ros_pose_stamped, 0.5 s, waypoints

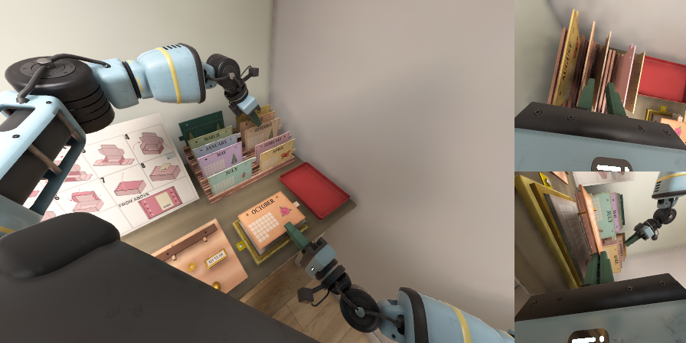R 426 25 63, 54 84 -1, 0 2 100, 3. L 716 243 186, 42 -26 -87, -56 -83 -2, 22. Base. Head 22 47. Camera 200 30 515, 63 25 -73, 37 -93 0
right_pose: {position: {x: 0.4264, y: 0.0251, z: 0.0629}, orientation: {x: 0.196, y: 0.684, z: 0.673, w: 0.201}}
right_gripper: {position: 0.0026}
left_pose: {position: {x: 0.7162, y: 0.2433, z: 0.1862}, orientation: {x: 0.922, y: -0.287, z: 0.251, w: 0.065}}
left_gripper: {position: 0.0217}
base: {forward: 0.0000, left: 0.0000, turn_left: 0.000}
head: {pan: 0.382, tilt: 0.820}

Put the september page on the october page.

right_pose: {position: {x: 0.4271, y: 0.0260, z: 0.0413}, orientation: {x: 0.207, y: 0.719, z: 0.635, w: 0.190}}
right_gripper: {position: 0.0176}
left_pose: {position: {x: 0.7159, y: 0.2431, z: 0.1549}, orientation: {x: 0.922, y: -0.288, z: 0.250, w: 0.065}}
left_gripper: {position: 0.0000}
base: {forward: -0.0001, left: -0.0001, turn_left: 0.000}
head: {pan: 0.380, tilt: 0.820}
